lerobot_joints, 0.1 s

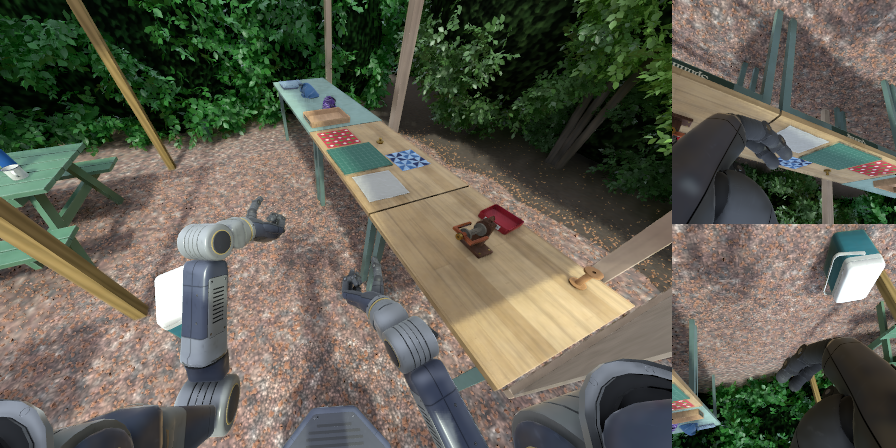R joints -10 -18 -15 129 -10 -51 -133, 438 -94 320, 100 -9 0, 5 57 -82, 64, tips 15 7 124, 24 86 125, 7 86 125, -10 40 66, -21 39 60. L joints 8 23 -9 110 22 -78 -163, 590 159 400, 100 -9 0, 4 45 89, 60, tips 15 -9 124, 24 -84 125, 6 -84 125, -10 -40 66, -21 -39 60. Torso joints 754. Base. Camera 116 -2 817, 70 -4 -71, -5 -100 0
{"right_j1.pos": -10.1, "right_j2.pos": -17.9, "right_j3.pos": -15.4, "right_j4.pos": 128.6, "right_j5.pos": -10.1, "right_j6.pos": -50.7, "right_j7.pos": -133.4, "right_grip.pos": 66, "right_thumb_x.pos": 15.1, "right_thumb_y.pos": 7.4, "right_thumb_z.pos": 124.3, "right_index_x.pos": 23.7, "right_index_y.pos": 86.1, "right_index_z.pos": 125.5, "right_middle_x.pos": 6.5, "right_middle_y.pos": 86.4, "right_middle_z.pos": 125.4, "right_ring_x.pos": -10.4, "right_ring_y.pos": 40.2, "right_ring_z.pos": 66.2, "right_little_x.pos": -21.4, "right_little_y.pos": 39.1, "right_little_z.pos": 59.8, "left_j1.pos": 7.8, "left_j2.pos": 23.2, "left_j3.pos": -8.7, "left_j4.pos": 110.4, "left_j5.pos": 21.9, "left_j6.pos": -77.9, "left_j7.pos": -162.8, "left_grip.pos": 63, "left_thumb_x.pos": 15.1, "left_thumb_y.pos": -9.2, "left_thumb_z.pos": 124.3, "left_index_x.pos": 23.8, "left_index_y.pos": -84.1, "left_index_z.pos": 125.3, "left_middle_x.pos": 5.8, "left_middle_y.pos": -84.5, "left_middle_z.pos": 125.4, "left_ring_x.pos": -9.6, "left_ring_y.pos": -40.4, "left_ring_z.pos": 66.0, "left_little_x.pos": -21.2, "left_little_y.pos": -38.7, "left_little_z.pos": 59.6, "t1.pos": 754.0, "forward.pos": 0.0, "left.pos": 0.0, "turn_left.pos": 0.0}

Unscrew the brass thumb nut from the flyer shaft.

{"right_j1.pos": -10.1, "right_j2.pos": -18.2, "right_j3.pos": -15.3, "right_j4.pos": 128.8, "right_j5.pos": -10.1, "right_j6.pos": -50.6, "right_j7.pos": -133.4, "right_grip.pos": 67, "right_thumb_x.pos": 15.2, "right_thumb_y.pos": 6.9, "right_thumb_z.pos": 124.2, "right_index_x.pos": 23.7, "right_index_y.pos": 86.0, "right_index_z.pos": 125.4, "right_middle_x.pos": 6.6, "right_middle_y.pos": 86.4, "right_middle_z.pos": 125.3, "right_ring_x.pos": -10.5, "right_ring_y.pos": 40.3, "right_ring_z.pos": 66.1, "right_little_x.pos": -20.8, "right_little_y.pos": 38.9, "right_little_z.pos": 59.4, "left_j1.pos": 7.8, "left_j2.pos": 23.1, "left_j3.pos": -8.8, "left_j4.pos": 110.6, "left_j5.pos": 21.9, "left_j6.pos": -78.0, "left_j7.pos": -162.7, "left_grip.pos": 63, "left_thumb_x.pos": 14.7, "left_thumb_y.pos": -8.8, "left_thumb_z.pos": 124.2, "left_index_x.pos": 23.7, "left_index_y.pos": -84.3, "left_index_z.pos": 125.3, "left_middle_x.pos": 5.9, "left_middle_y.pos": -84.3, "left_middle_z.pos": 125.3, "left_ring_x.pos": -9.7, "left_ring_y.pos": -40.6, "left_ring_z.pos": 66.0, "left_little_x.pos": -21.0, "left_little_y.pos": -38.7, "left_little_z.pos": 59.5, "t1.pos": 754.0, "forward.pos": 33.9, "left.pos": 13.0, "turn_left.pos": -4.4}
